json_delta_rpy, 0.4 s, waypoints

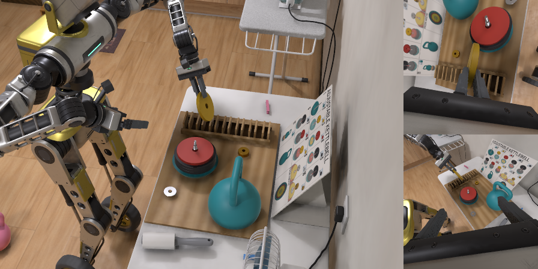R 353 -211 1185, 28 75 -60, 96 -24 13, 110. L 381 224 948, 48 -30 -82, -88 -15 -45, 12. Base. Camera 998 -1165 2204, -29 66 -69, 91 41 0

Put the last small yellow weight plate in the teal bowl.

{"right": {"position": {"x": -0.4, "y": -0.2, "z": 0.0}}, "left": {"position": {"x": 5.4, "y": -63.1, "z": -8.4}, "rotation": {"roll": 4.9, "pitch": -27.8, "yaw": -2.8}, "grip": 0.00}}
